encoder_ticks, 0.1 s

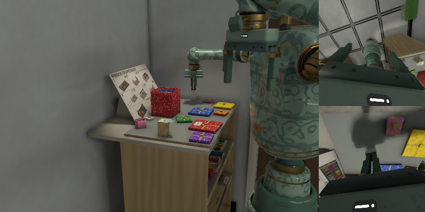R joints 122 112 -113 90 117 -109 123, 254 -667 116, 0 0 -100, -95 31 0, 6. L joints 143 72 -104 110 -126 146 -168, 378 379 368, 1 0 -100, 50 -86 0, 110. Torso joints 316. Base. Camera 664 1003 502, -11 -95 -28, -99 12 -3
3438,3318,766,3072,3374,804,3453,6,3676,2868,861,3302,618,3711,140,110,316,0,0,2048

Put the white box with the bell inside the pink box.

3418,3292,795,3107,3402,781,3496,10,3676,2868,861,3302,618,3712,140,110,316,0,0,2048
